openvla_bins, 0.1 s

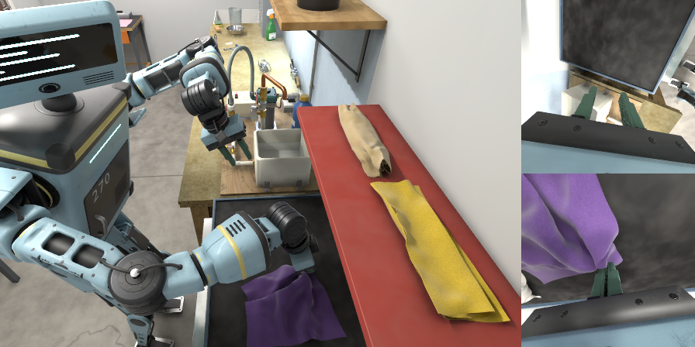R 129 248 791, 36 68 64, -15 -64 76, 2. L -58 -44 845, 41 66 63, -91 34 24, 40. Base. Camera 746, 0 -74 -67

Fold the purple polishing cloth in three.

125 124 133 126 121 126 11 128 128 128 128 128 128 94 128 128 128
